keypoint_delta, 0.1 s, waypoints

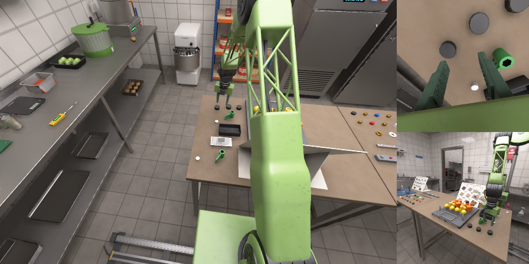R 158 703 844, 0 100 -1, 94 0 -35, 52. Base. Camera 772, 0 77 64, 100 0 0

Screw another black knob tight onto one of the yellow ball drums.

R481509515496499486503500514 B500500500
